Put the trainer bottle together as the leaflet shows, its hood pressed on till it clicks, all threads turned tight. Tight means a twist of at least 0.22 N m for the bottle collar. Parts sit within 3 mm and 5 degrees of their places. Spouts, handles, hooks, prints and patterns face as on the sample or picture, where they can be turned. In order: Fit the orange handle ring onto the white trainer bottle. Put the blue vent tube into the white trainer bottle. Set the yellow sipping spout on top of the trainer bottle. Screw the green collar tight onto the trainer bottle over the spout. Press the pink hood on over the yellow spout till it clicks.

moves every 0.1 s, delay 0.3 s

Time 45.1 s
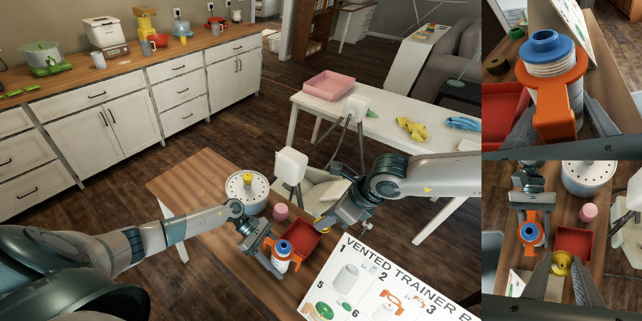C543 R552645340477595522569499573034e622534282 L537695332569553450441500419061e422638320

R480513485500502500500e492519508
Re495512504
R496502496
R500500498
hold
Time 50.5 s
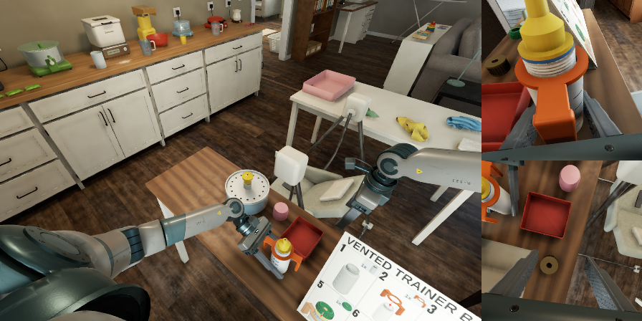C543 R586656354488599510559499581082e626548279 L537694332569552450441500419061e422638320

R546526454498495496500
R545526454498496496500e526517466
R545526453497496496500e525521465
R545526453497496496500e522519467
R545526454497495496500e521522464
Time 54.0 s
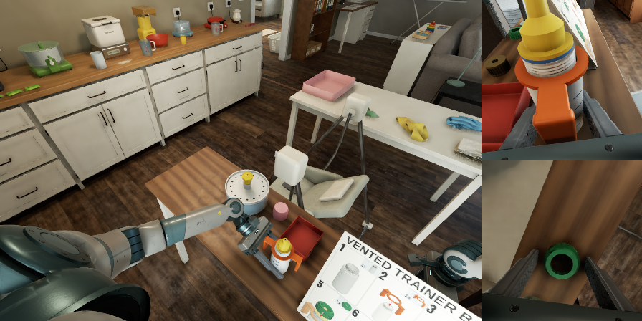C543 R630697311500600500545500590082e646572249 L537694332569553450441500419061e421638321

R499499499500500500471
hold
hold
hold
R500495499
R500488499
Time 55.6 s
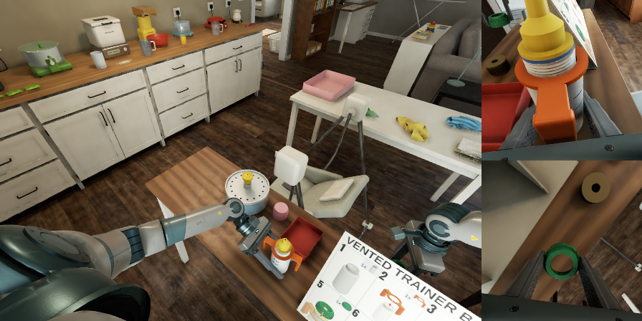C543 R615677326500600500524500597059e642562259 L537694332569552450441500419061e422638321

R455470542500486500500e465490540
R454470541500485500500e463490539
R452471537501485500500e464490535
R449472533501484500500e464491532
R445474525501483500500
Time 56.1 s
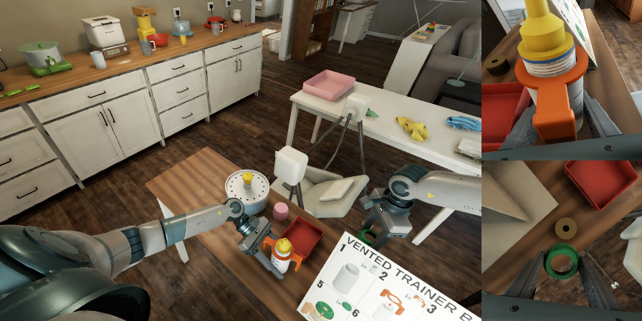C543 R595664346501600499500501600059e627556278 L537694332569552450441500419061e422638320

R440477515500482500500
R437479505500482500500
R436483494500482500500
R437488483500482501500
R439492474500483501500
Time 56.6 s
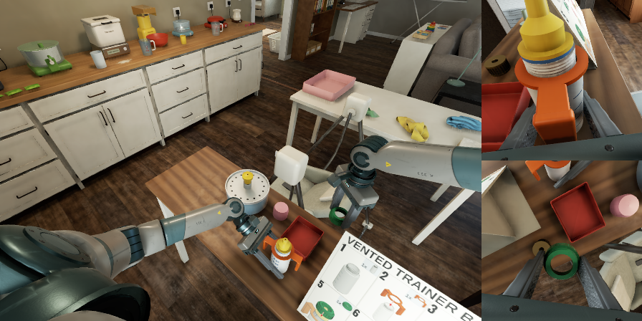C543 R571653356501600500475500597059e613551290 L537694332569552450441500419061e422638320

R442495468500484501500
R446497466500485500500e480494511
R455499468500488500500e482496510
R466499475499491500500e485498508
R479499483499495501500e492500504
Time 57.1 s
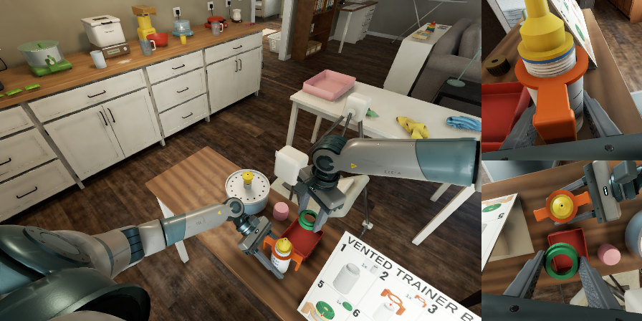C543 R546650347501600501452500588059e605548295 L537694332569552450441500419061e422638320

hold
hold
hold
hold
hold
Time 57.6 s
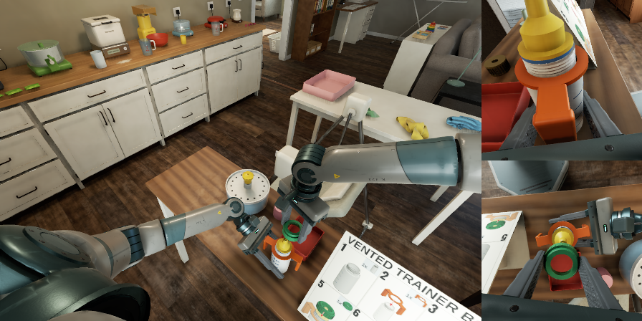C543 R537649340500600500445500583059e601546297 L538693332569552450441500419061e422638321

hold
hold
R501500498
hold
hold
R500499498
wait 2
R495503495 Le505495500
R491509491
R486522488
R486533487
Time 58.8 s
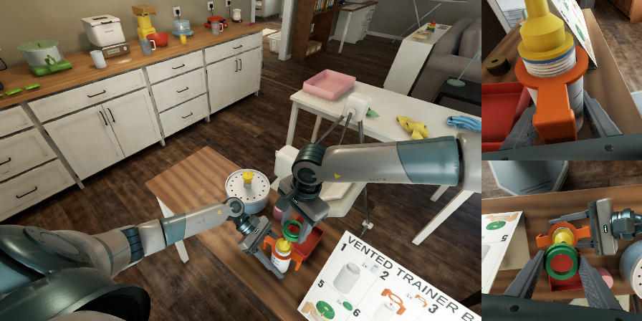C543 R537649340500600500445500584059e601546297 L538693332569552450441500419061e422637320

R489534491
R494528495
R499520497
R501515498
R500509498
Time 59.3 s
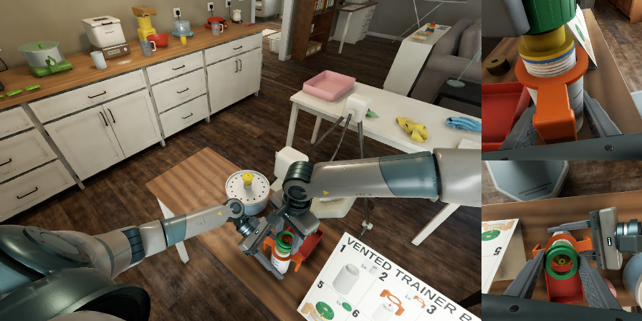C543 R532662336500600500445501583059e597555299 L538695332569552450441500419061e422638320

hold
hold
hold
R500500498500504500500
R501500498500512500500
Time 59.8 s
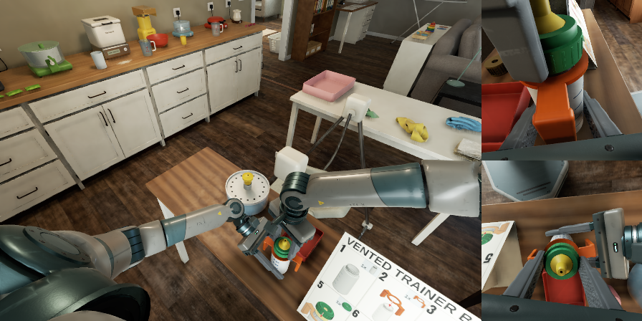C543 R531667336500600500445500584059e596558300 L538695332569552450441500419061e422638320

R501500498500531500500
R500500498501550500500
R500500498501563499500e501504499
R500500498500568499500
R501500499500570500500 L500499499500500501500
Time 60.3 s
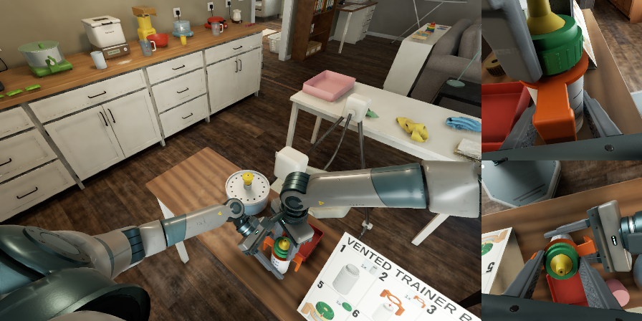C543 R532667336500600500471500596059e597559299 L538695332569552450441500419061e422638320

R501500499500571500500e501506499
R501500498501571500500
R501500498501571499500
R500500498500570499500
R500500499500570499500
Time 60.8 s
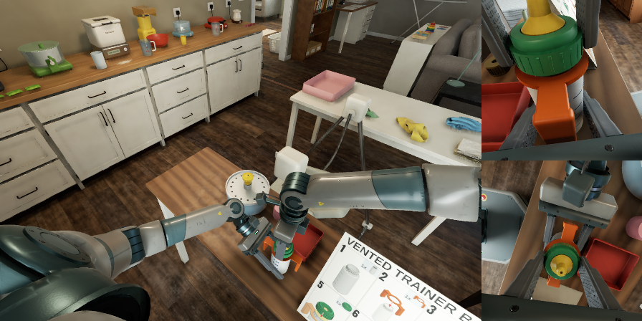C543 R531667336500600500566500575059e597561299 L538695332569552449441500420061e422638320

R501500499500570499500e500508499
R501500498500570499500
R501500498500570499500
R501500498500570499500
R501500498500570499500e501508498
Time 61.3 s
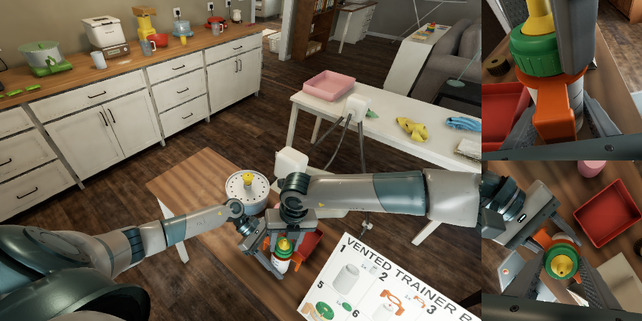C543 R531667336500600500599500483059e599564298 L538695332569552449441500419061e422638320

R501500498500570499500
R501500498500570499500
R500500498500566500500
R500500498500548500500
hold
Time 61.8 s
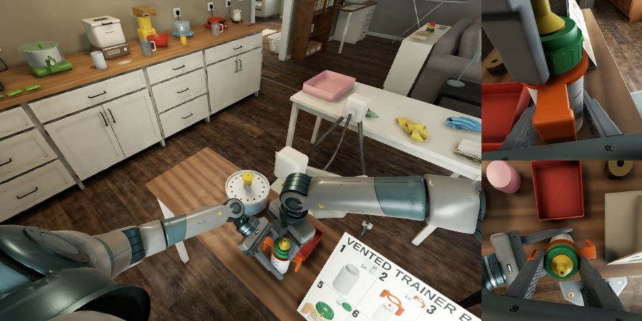C543 R531667336500600500537500407059e600568297 L538695332569553449441500420061e422638320

hold
hold
hold
hold
R500500498500495500513
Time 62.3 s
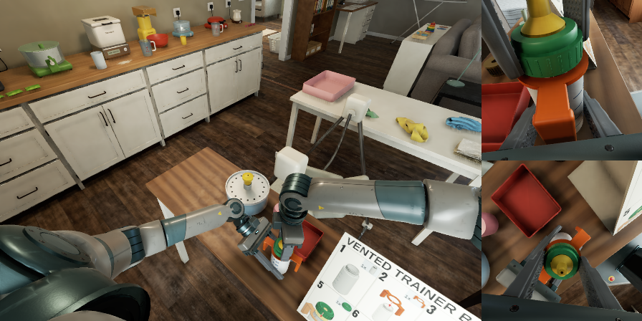C543 R531667336500600500496500400059e600570296 L538695332568553450441500420061e422638320

R500500498499488500500
R500500499500469500500e497493503
R501499499500451500500
R501498499500438500500
R501498499500434500500
R500499499500432500500
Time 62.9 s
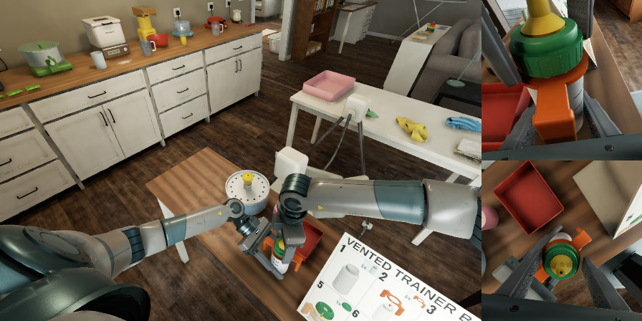C543 R531668336500600500517500402072e600569297 L537695332568553450441500419061e422638320

R500499499500432500500
R500499498500431500500e496492503
R500499498500431500500
R500499498500431500500
R500499499499431500500
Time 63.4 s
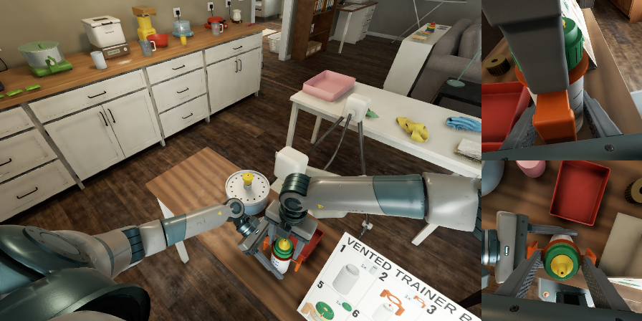C543 R531667336501600500591500458072e599565298 L537695332568553450441500419061e422638320

R501499499499431500500
R501499499500431500500e496492503
R501499499500431500500
R500498499500431500500
R500499498500432500500
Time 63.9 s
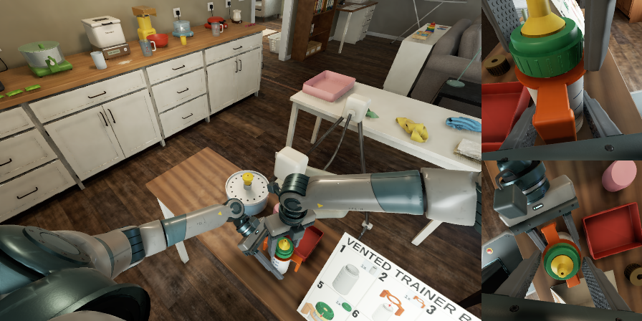C543 R531668336501600500584500555072e597562299 L538695332568553450441500419061e422638320

R500499498499432500500
R500499498499431500500
R500499499499431500500
R500499499500431500500e498495501
R501499499500431500500
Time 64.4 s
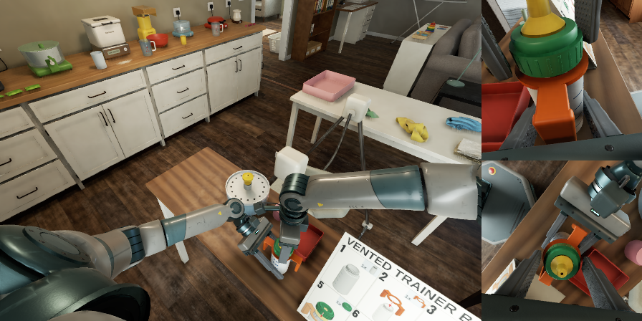C543 R532668336501600500499500600072e596559299 L537695332568553450441500419061e422638320

R501499498500431500500
R500499498500435500500
R500499498500454500500
R500499499500475500500
hold
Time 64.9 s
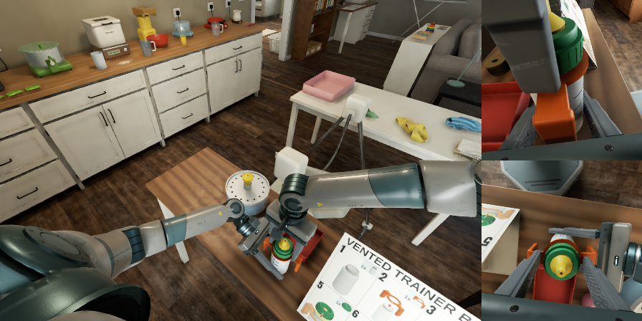C543 R532668336501600500415501553072e596558300 L538695332568553450441500419061e423638320

hold
hold
hold
R500499498500505500481
R500499498500513500500
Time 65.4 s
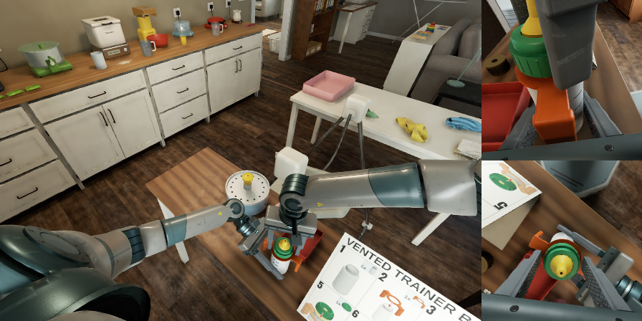C543 R532668336501600500403501524072e595558300 L538695332568553450441500419061e422638320

R500499498500531500500e500501500
R500499499500549500500
R500499499500561500500
R500499499500566500500
R501499498501568500500
R501499498501569500500e502503499
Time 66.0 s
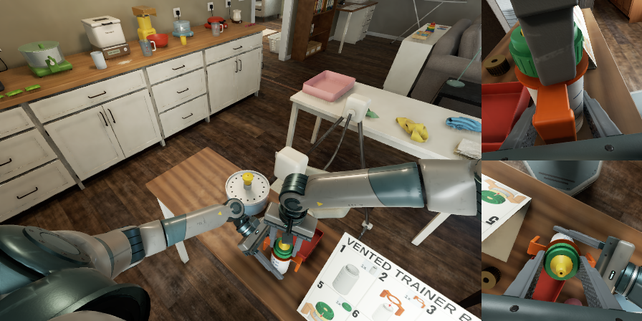C543 R531667336501600500419501559059e595558300 L537695332568553450441500420061e422638320

R501499498501569500500
R500499499501569500500
R500499499501569500500 L500499499
R501499499500569500500
R501499498500569500500
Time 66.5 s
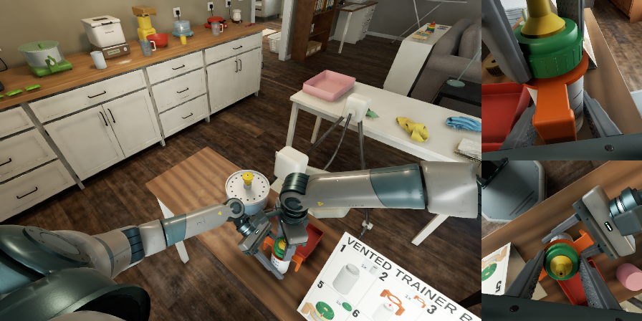C543 R531667336500600500505500600059e596559299 L538694332568553450441500420061e422638320

R501499498500569500500e502506498
R500499498501569499500
R500499498500569499500
R500500498500569499500
R501500499500569499500e500509499
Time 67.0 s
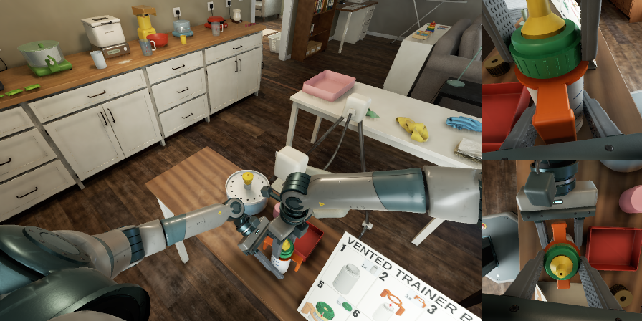C543 R532668336499600500587501549059e598562298 L538695332568553450441500420061e422638320

R501499498500569499500
R501499498500569499500
R501499498500568499500
R500499498500569500500e501509498
R500499498500569500500
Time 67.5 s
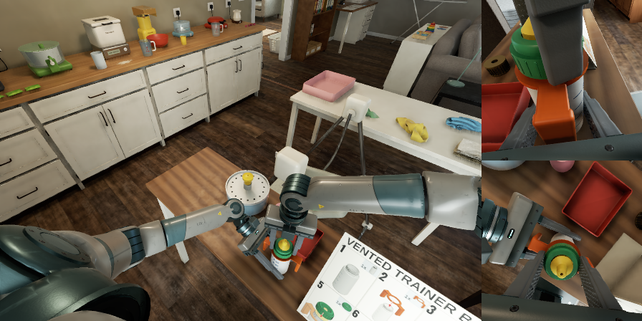C543 R531668336500600500588500453059e599566297 L538695332569552450441500420061e422638320

R500499498500565500500
R500499498499546500500
R500499498499525500500
hold
R500499498
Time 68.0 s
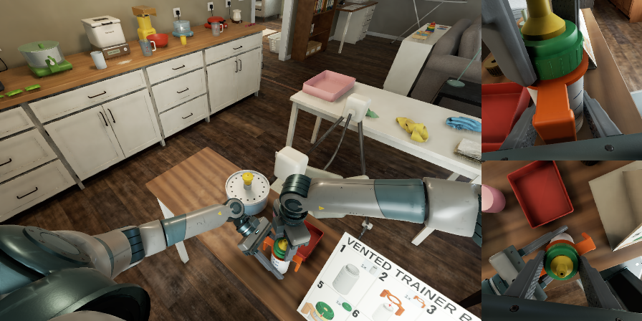C543 R531668336500600501510501401059e600570296 L537695332568553450441500420061e422638320

hold
hold
R500499498500495500514
R500499498499488500500
R500499498499469500500e497492503
R501499499500452500500
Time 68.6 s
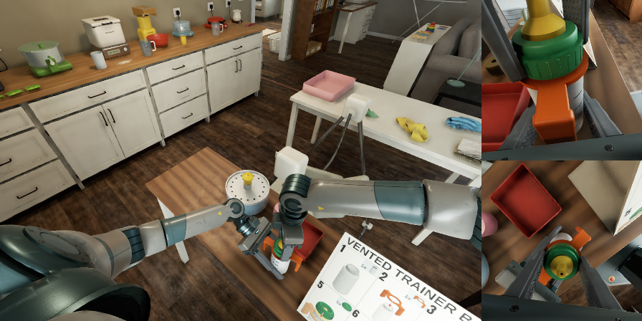C543 R532668336500600500497500400059e600570296 L537695332568553450441500419061e422638320

R501499499500439500500
R501499499500434500500
R500499499500432500500
R500499499500432500500
R500499498500432500500e496492503
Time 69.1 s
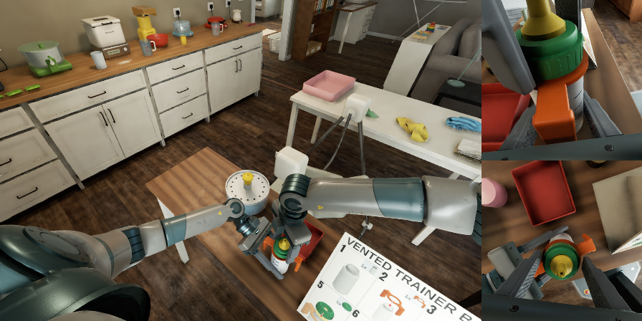C543 R532668336500600500552500414073e599567297 L538695332568553450441500419061e422638320

R500498498500432500500
R500498499500431500500
R500499499500431500500
R501499499499431500500
R501499498499432500500e497494502
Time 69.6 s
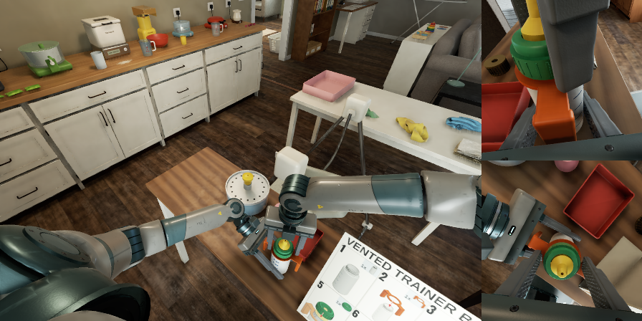C543 R531668336501600500600499496073e598564298 L538695332568553450441500419061e422638320

R501499498500432500500
R500499499500432500500
R500499499500432500500
R500499499499432500500
R500499498499432500500e497493502
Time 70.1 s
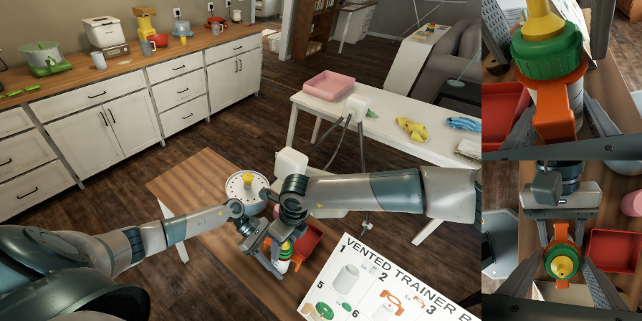C543 R532668336501600500557500582073e597561299 L538695332568553450441500419061e422638320

R500499498500432500500
R500499498500431500500
R501499499500431500500
R501499499499431500500
R500499499499432500500
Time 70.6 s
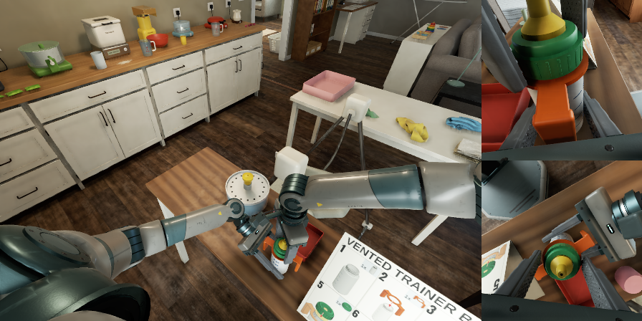C543 R531668336501600500462500592073e596558300 L538695332568553450441500419061e422638320

R500499498500432500500e498496501
R500499498500436500500
R500499498500454500500
R500499499500475500500
R501499499
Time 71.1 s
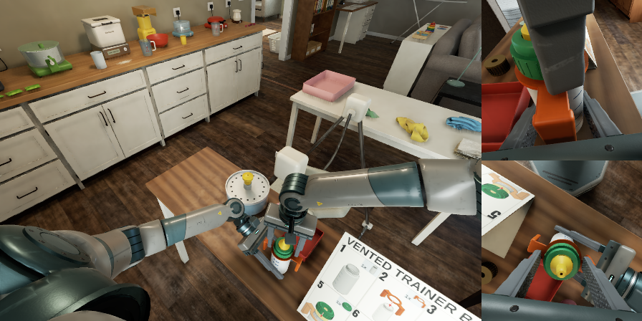C543 R532668336500600500402500518073e595557300 L538695332568553450441500419061e422638320

hold
hold
hold
R500499498500505500482
R500499498500513500500
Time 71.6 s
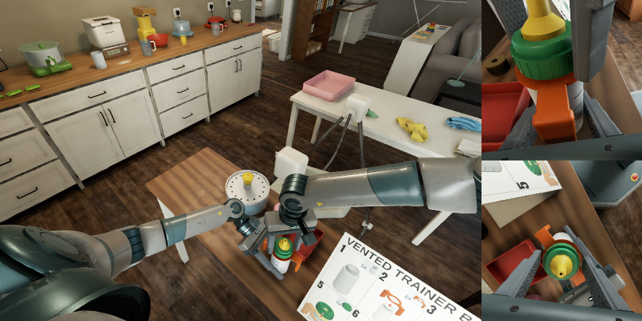C543 R532668336500600500401500487073e595556300 L538695332568553450441500419061e422638320

R500499498500531500500
R500499499500549500500
R500499499500562500500e501505499
R500499499500568500500
R500499498501570500500
R500500498501570500500e502503499
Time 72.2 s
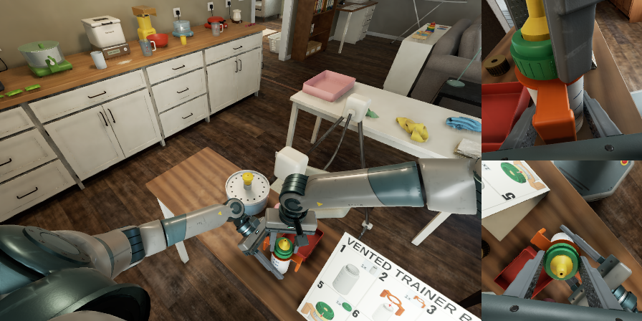C543 R532668336501600500403501526059e595558300 L538695332568553450441500420061e422638320

R501499498501570500500
R501499499500570500500
R501499499500570500500
R501499499500570500500
R501499498501570500500
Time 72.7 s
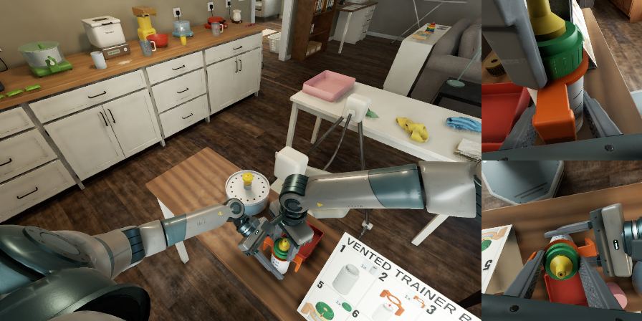C543 R531668336500600500471500596059e596559300 L538695332568553450441500420061e422638321

R500499498501570499500e502506498
R500499498500570499500
R500500498500570500500e499506500
R501500498500570500500
R501499498500570500500
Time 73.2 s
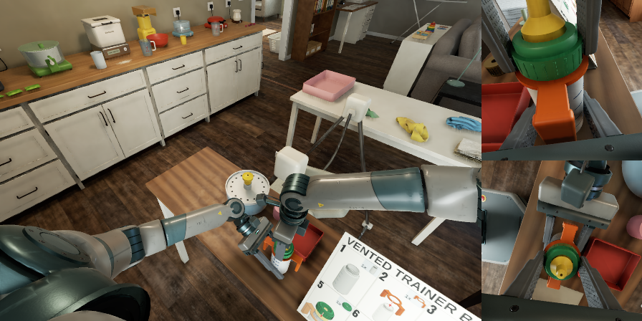C543 R531668336500600500566500575059e597562299 L538695332568553450441501420061e422638320

R500499498500570499500
R500499498500570499500
R500499498500570499500
R500499498500568500500e501509498
R501499498500561500500
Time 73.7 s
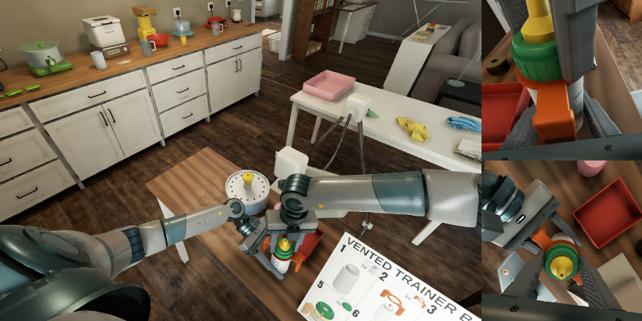C543 R531668336500600500599500483059e598565298 L538695332568553450441500420061e422638320

R501499498500551500500
R500499498500540500500
R500499498500531500500
R500499499500520500500
hold
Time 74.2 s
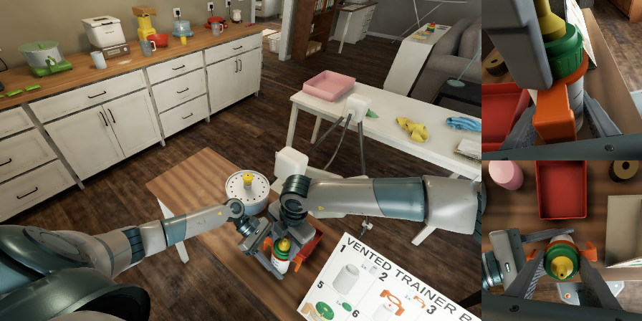C543 R532669336500600500549500413059e600568297 L538695332568553449440500420061e422638321

hold
hold
hold
R500499498500501500524 L501499499500498500529
hold
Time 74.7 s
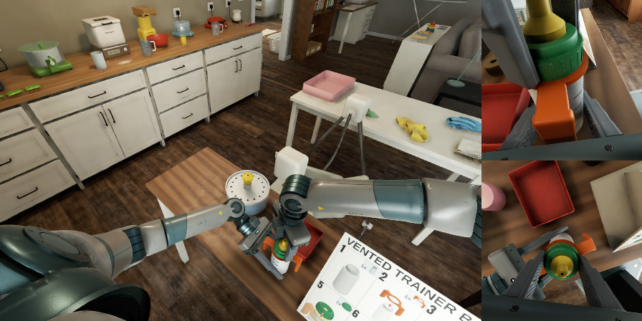C543 R531669336500600500529500404059e600569296 L537695332568553449440500420061e423638321

hold
hold
R500496499 L497497501
R501490499 L492493504
R502477499 L483486511
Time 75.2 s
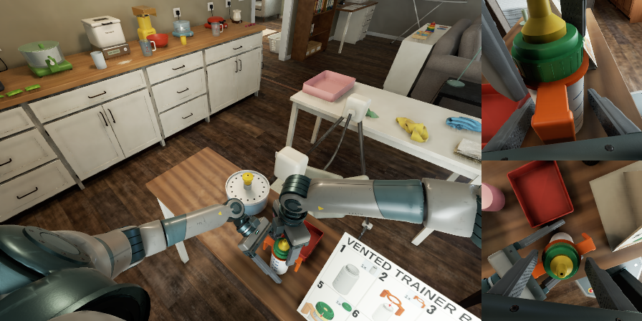C543 R531669336500600500529500404083e600569296 L538695332569553450441500419090e422638320

R503462498e506474501 L472477519
R509450495e513464498 L465471527503500503500
R517444490 L462470530507501509500
R527444486 L466470532511501514500
R535445484 L474470533513500518500
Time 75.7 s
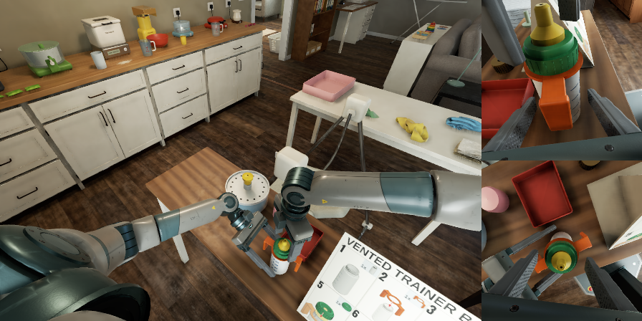C543 R532658336500600500529500404083e602561296 L529689338568554451441500419090e415633323

R541449481 L485469535514500519500
R545453479 L496467537514500520500
R548459478 L507468540514500519500
R551464477 L518472543514500519500
R554470475 L526482544514500519500
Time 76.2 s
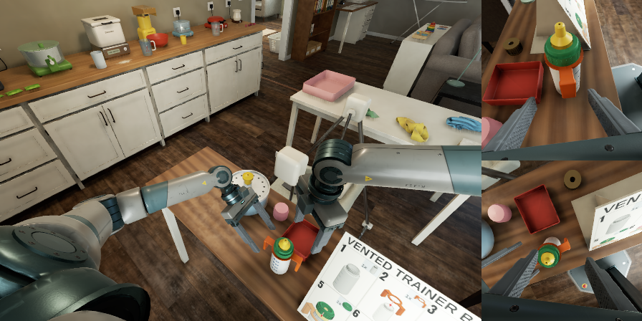C543 R547635330500600501529501404083e617545287 L520676352552576462441500419090e410619336

R557475474e539482456 L530493544515500520500
R559481473 L529504542515500520500
R560486472 L526512540515500520500
R559489472 L523517537515500519500
R556491473 L522521536515500519500
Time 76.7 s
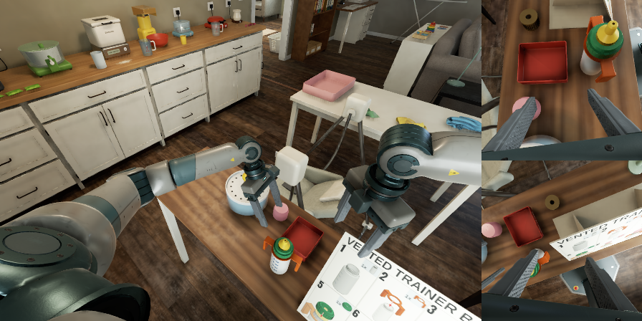C543 R569623320500600501529501404083e635537269 L529670371528594479441500420090e432612350

R548493478 L519520531513500516500
R536495483 L515517524510500512500e548497499
R522497489 L509512515507500507500
hold
hold
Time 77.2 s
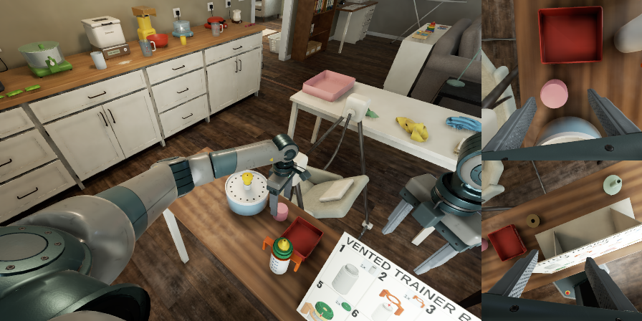C543 R591620310500600501529501404083e647536248 L538678386503600497441500419090e456608355

hold
L499500500500500500500
R500499499
L500499499
L499500499500500500492
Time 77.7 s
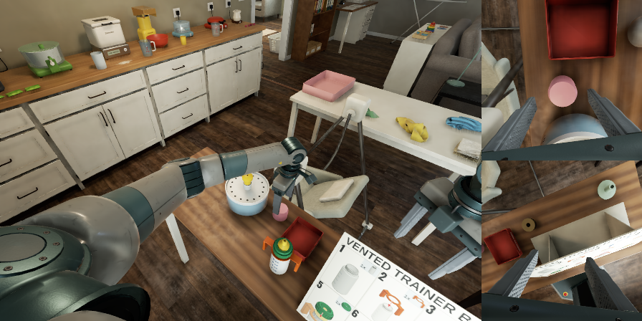C543 R594620309500600500529500404083e649536246 L539680388500600500441500419090e460608354

L499506499
L499514499
L499527498
L499537498
L499536498
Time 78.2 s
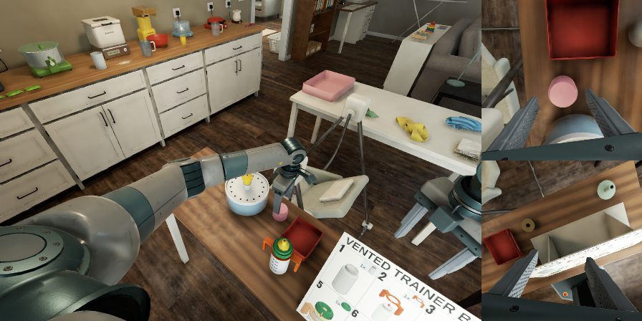C543 R594620309500600500529500404083e649536246 L539683388500600500441500419082e461609354

L499528499
L499516499
hold
hold
hold
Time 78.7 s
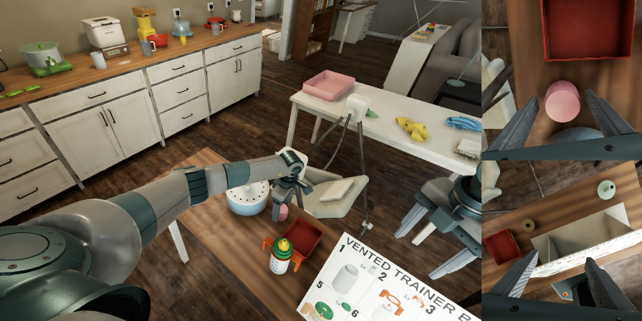C543 R594620309500600500529500404083e649536246 L539696388500600500441500419082e463613350

hold
L500499499500500500470
hold
hold
hold
L499495499
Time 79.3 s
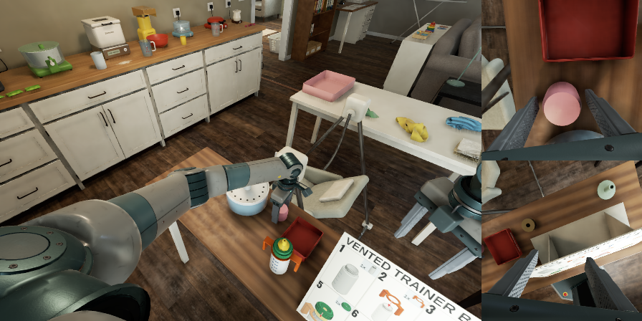C543 R594620309500600500529500404083e649536246 L539696388500600500441500419060e463613350

L499487499
L499474500
L499458500
L499444499e494483513
L499434498e494479514
